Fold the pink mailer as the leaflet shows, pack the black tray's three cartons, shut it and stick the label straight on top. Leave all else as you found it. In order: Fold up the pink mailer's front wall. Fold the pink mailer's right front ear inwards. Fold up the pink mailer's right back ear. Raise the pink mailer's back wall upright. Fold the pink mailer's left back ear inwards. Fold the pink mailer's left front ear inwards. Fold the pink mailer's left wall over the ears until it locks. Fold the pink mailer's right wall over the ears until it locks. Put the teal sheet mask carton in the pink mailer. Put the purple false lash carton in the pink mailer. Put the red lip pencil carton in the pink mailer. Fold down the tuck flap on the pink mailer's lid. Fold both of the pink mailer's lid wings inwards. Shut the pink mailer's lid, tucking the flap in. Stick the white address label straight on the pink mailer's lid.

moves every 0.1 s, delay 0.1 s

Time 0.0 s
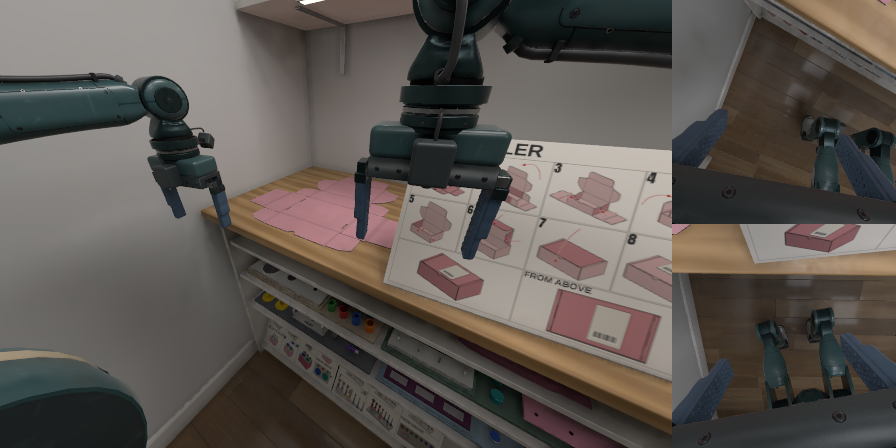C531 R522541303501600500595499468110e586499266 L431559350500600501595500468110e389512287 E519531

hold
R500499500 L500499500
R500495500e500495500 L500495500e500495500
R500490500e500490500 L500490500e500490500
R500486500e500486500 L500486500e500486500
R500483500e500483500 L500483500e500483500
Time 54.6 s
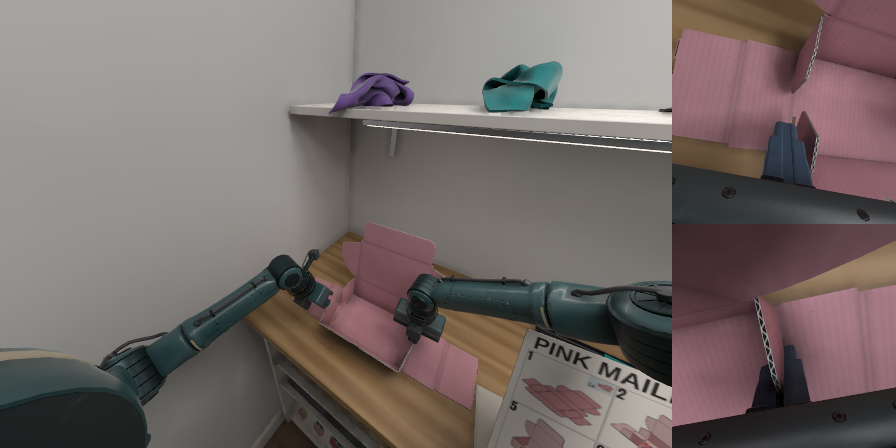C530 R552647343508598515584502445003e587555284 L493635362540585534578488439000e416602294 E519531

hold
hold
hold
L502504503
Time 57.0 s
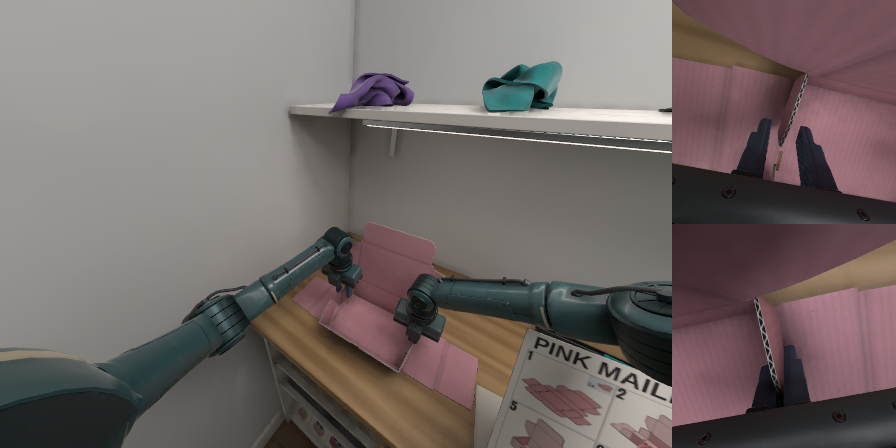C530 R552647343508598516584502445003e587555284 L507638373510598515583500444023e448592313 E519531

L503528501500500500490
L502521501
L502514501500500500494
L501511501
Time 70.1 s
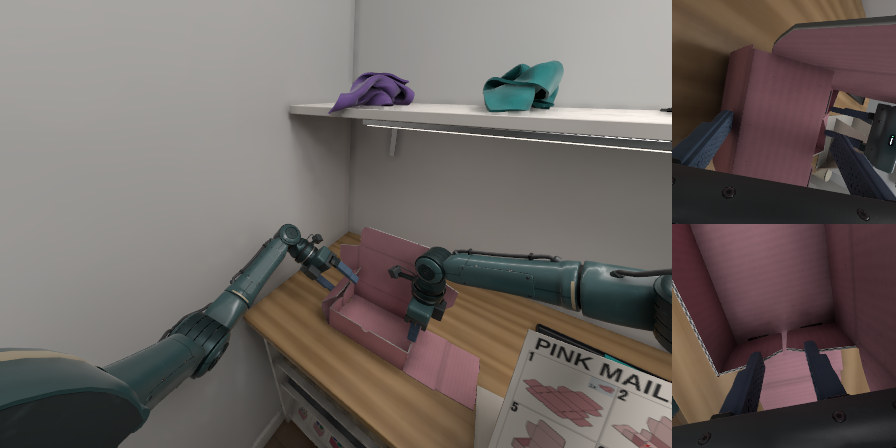C531 R549632338498600502556500583041e592548282 L507623366578560481551422464100e439600305 E519531

L504498496495496488484
L502503499497497493500
L501506501499499497481
L500508502500500500500
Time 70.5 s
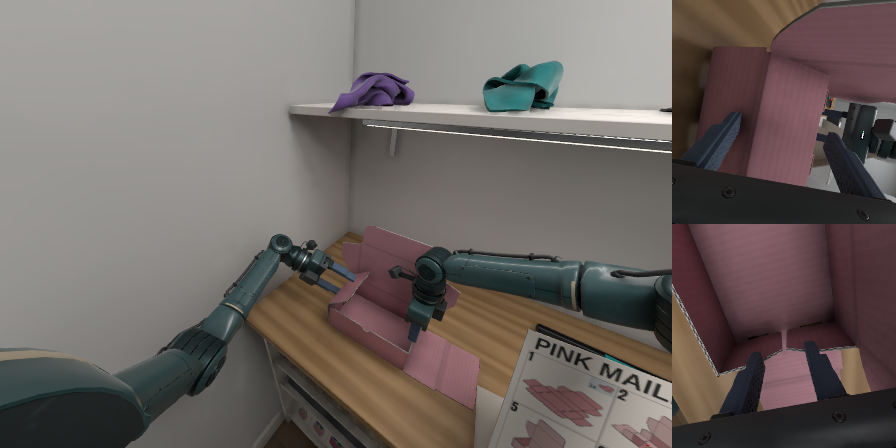C531 R549632338499600502556499583041e592548282 L508622365586548483542414470085e439603303 E519531

L500509502501500502490
L501509501504500506500
L503509500508499511496
L503508500510499513500
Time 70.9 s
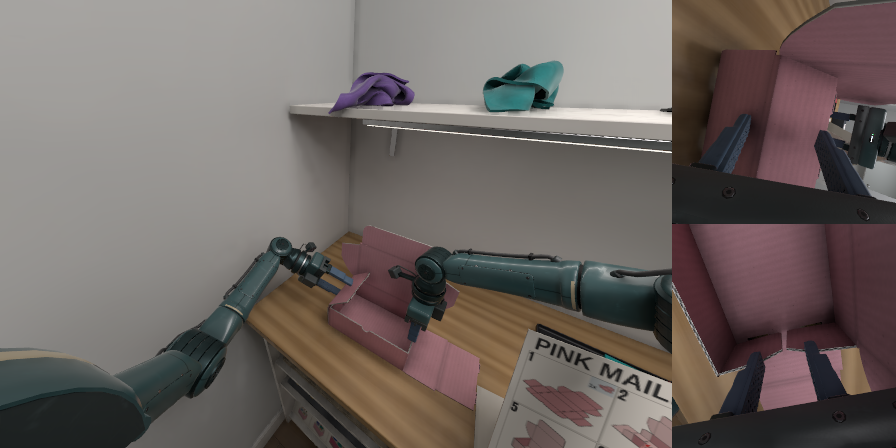C531 R549632338499600502556499583042e592548282 L507625365583554486547418467063e437603302 E519531

L503508499510499513496
L503509499510499514500
L504509499510499514500
L504510500510498513500
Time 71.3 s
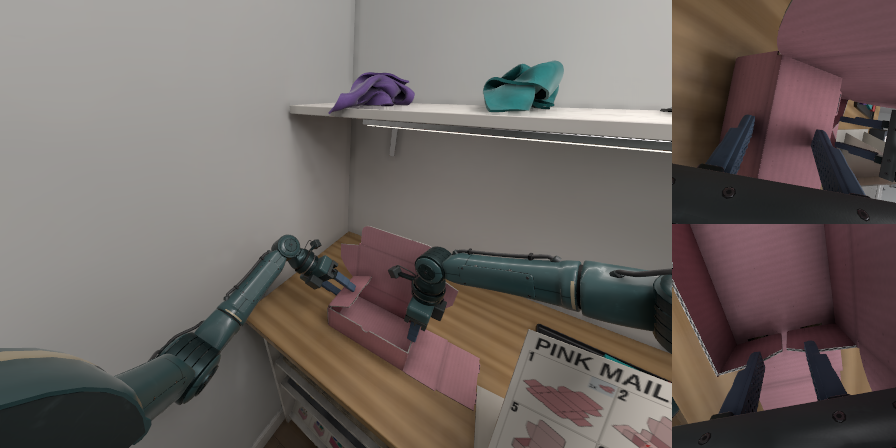C531 R548632338498600502556499583042e592548282 L508628365571571497563436456059e435604301 E519531

L504511500511498512495
L503511501511499513500
L503512501511499513493
L503514503512499512500
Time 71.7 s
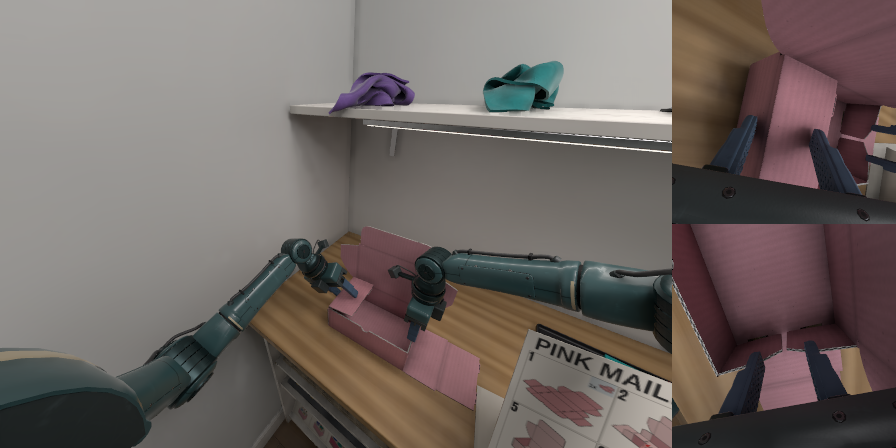C531 R549632338498600502556499583042e592548282 L509631365556582512574457449052e434604300 E519531

L503516503512499511487
L501517505512499511500
R502512498498500500506 L502517505511499510490
L501516505510500509490
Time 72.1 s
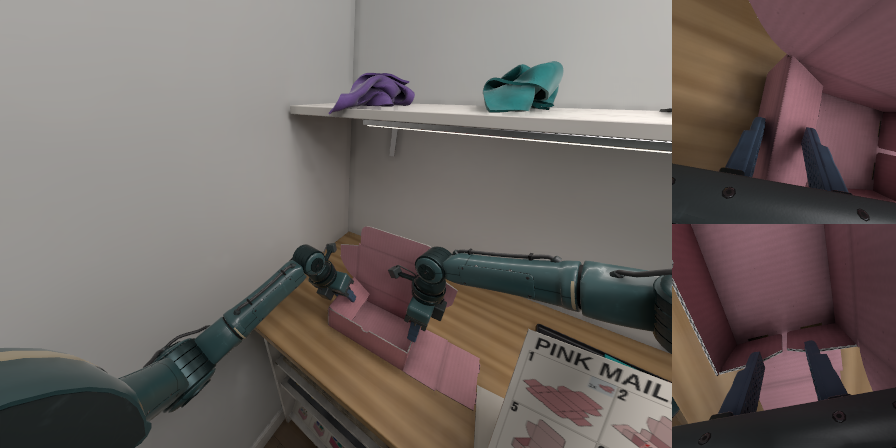C531 R549632338498600502556499583042e592548282 L508636367541586530581481445035e434606299 E519531

L499514506508500507500
L497512507505500505496
L493510509503500504500
L490510510502500503500
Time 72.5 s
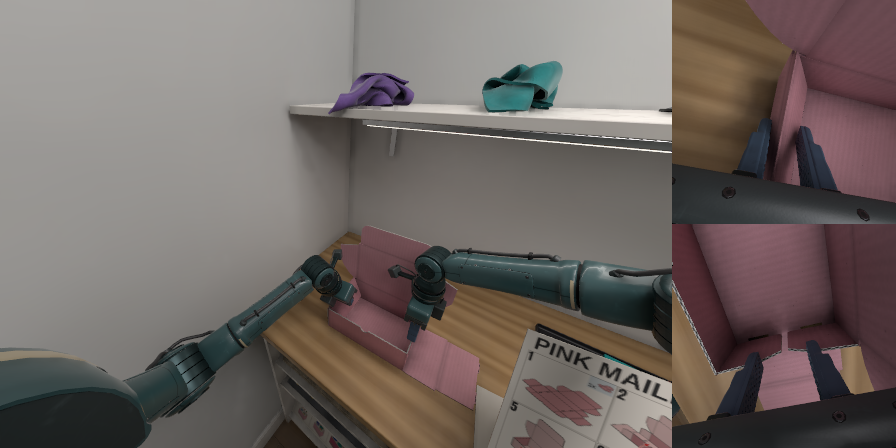C530 R548631338498600502556500583045e591548282 L508640369533586539582494443027e434606298 E519531

L488510511502500504503
L487510512502499504500
L488510512502499504500
L490508510
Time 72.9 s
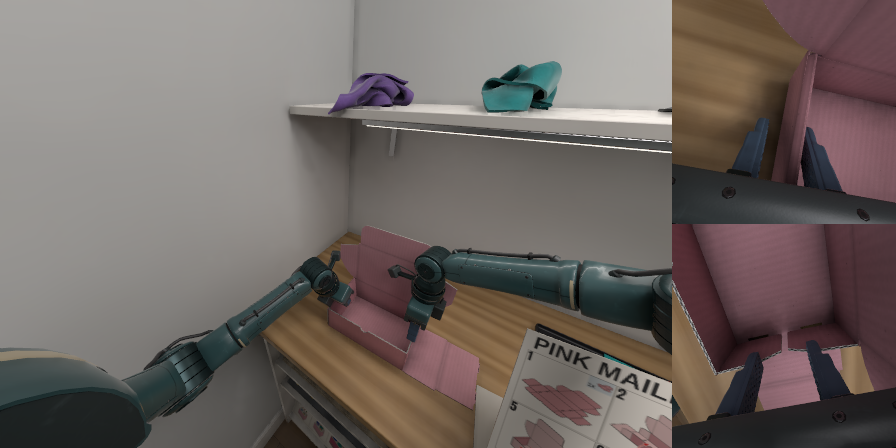C530 R548631338498600502556500583045e591548282 L505642371531586540582497443032e433606298 E519531

L492507508
L492511507
L492516507501499502507
L493518505
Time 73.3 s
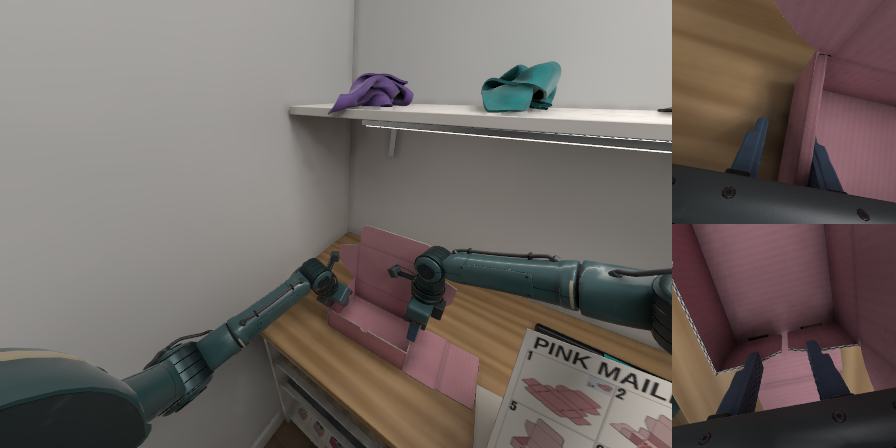C530 R548631338498600502556499583046e591548282 L504644372530586541582499443033e433606298 E519531

L495517504
L495518504500500502500
L495520504
hold
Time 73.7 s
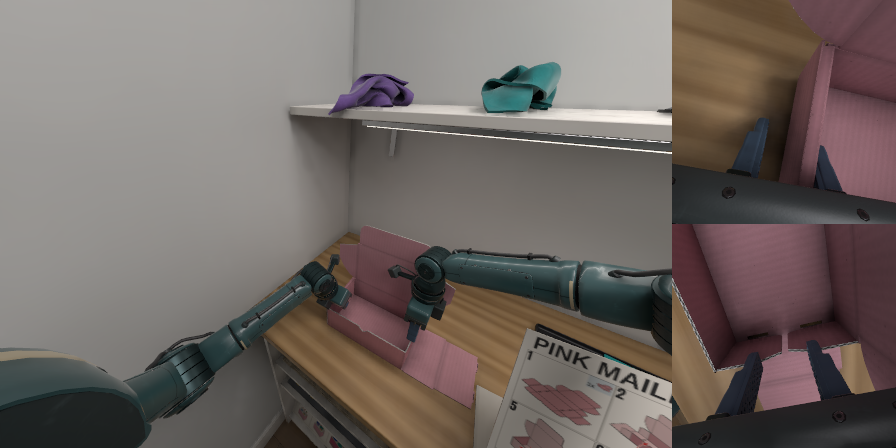C530 R548631339498600502556499583046e591548283 L504646373529587541582499443032e434606298 E519531

R502513498
L496517505
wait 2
L499512503502500501490
L502507501
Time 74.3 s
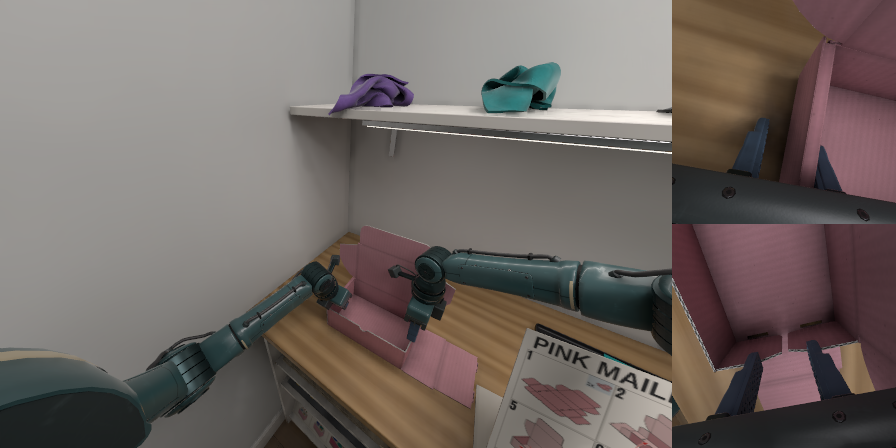C530 R548631339498600502556499583046e591548283 L504646373528587541582500443032e435606299 E519531

L506502499503500501500
R502512498 L505499499503498501475
R502507498 L504499499
R502501498
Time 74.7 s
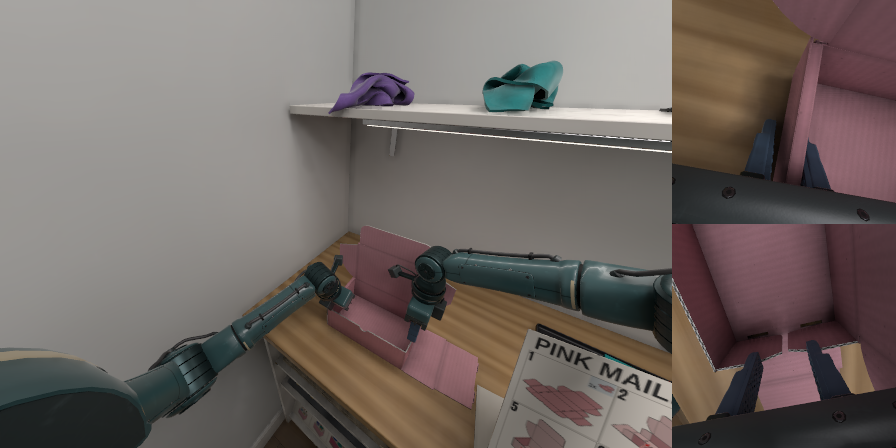C531 R549631338498600501556500583046e592548282 L506645370527587542582502443010e436607297 E519531

R502495499
R500490499500502500500
R492488492500508500500 L494500500
R484490484500515500500 L487500498
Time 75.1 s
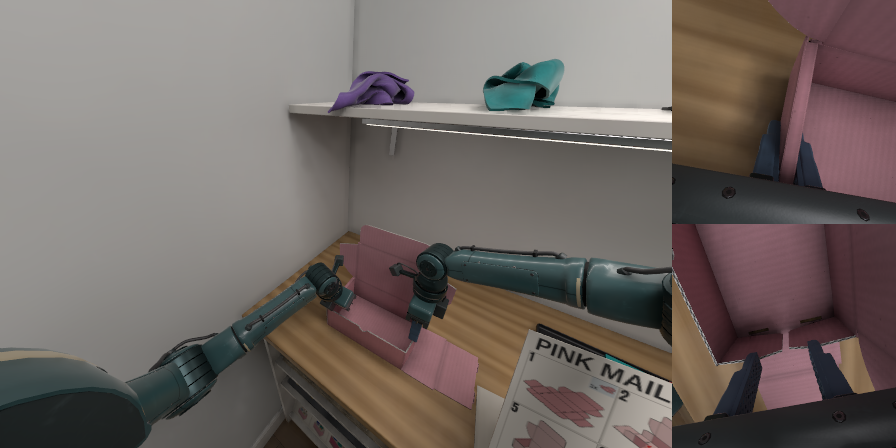C531 R549629337499600501557500582048e592546281 L506645370527587542583502444009e435607297 E519531

R482494480500518501500 L481501497501501501500
R485497480500519501500e503492498 L478501496
R486500480500519501500e501492499 L475501495
R486502480499519501500e499493500 L473501495
